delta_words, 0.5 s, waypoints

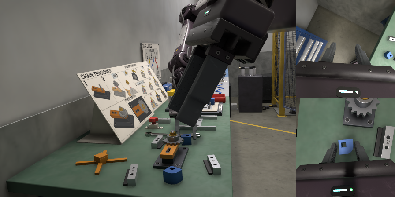R 110 294 802, -6 87 -49, -99 0 12, 44. L 37 66 279, -50 87 -3, -7 0 100, 48. Base. Camera 319, -1 18 98, 100 8 0

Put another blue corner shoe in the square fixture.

R left 1 up 8 cw 1 close 24 L right 0 B500500500
